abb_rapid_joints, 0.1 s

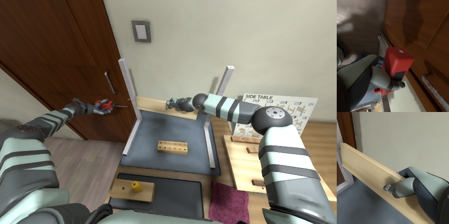R joints 99 17 71 82 31 15 -16, 620 60 197, 3 56 -83, 100 1 4, 8, tips 18 32 104, 20 54 107, 2 50 107, -10 48 102. L joints 98 57 33 52 -18 -38 110, 649 473 166, 88 -47 0, 3 7 100, 34, tips 12 -12 106, 22 -56 107, 3 -61 106, -11 -61 102. Torso joints 708. Base. Head 6 48. Camera 135 11 700, 66 6 -74, 10 -100 0
T_ROB_R: MoveAbsJ [98.9,16.7,71.0,81.8,30.8,14.7,-16.0], vmax, fine, tool0;
T_ROB_R: g_MoveTo 7.8;
T_ROB_R: Set_thumb [18.4,31.6,103.7];
T_ROB_R: Set_index [20.1,53.8,107.4];
T_ROB_R: Set_middle [2.3,50.3,107.4];
T_ROB_R: Set_ring [-10.4,48.5,101.8];
T_ROB_L: MoveAbsJ [97.7,57.1,32.9,51.6,-18.2,-38.4,110.4], vmax, fine, tool0;
T_ROB_L: g_MoveTo 33.7;
T_ROB_L: Set_thumb [11.9,-12.1,105.6];
T_ROB_L: Set_index [21.7,-55.9,107.4];
T_ROB_L: Set_middle [3.3,-61.0,106.3];
T_ROB_L: Set_ring [-10.9,-61.4,102.2];
Set_torso [708.3];
Set_base [0.0,0.0,0.0];
Set_head [5.5,47.8];

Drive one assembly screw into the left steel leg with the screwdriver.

T_ROB_R: MoveAbsJ [98.7,17.3,70.4,82.2,28.4,15.6,-18.0], vmax, fine, tool0;
T_ROB_R: g_MoveTo 0.0;
T_ROB_R: Set_thumb [21.3,76.6,67.7];
T_ROB_R: Set_index [14.0,18.9,87.7];
T_ROB_R: Set_middle [3.9,35.9,100.3];
T_ROB_R: Set_ring [-10.1,45.1,100.4];
T_ROB_L: MoveAbsJ [99.1,57.9,32.5,52.3,-18.5,-37.6,109.4], vmax, fine, tool0;
T_ROB_L: g_MoveTo 18.9;
T_ROB_L: Set_thumb [10.7,-28.7,103.7];
T_ROB_L: Set_index [19.1,-41.3,103.6];
T_ROB_L: Set_middle [3.4,-55.1,104.7];
T_ROB_L: Set_ring [-10.6,-54.5,100.7];
Set_base [-0.2,-0.1,0.0];
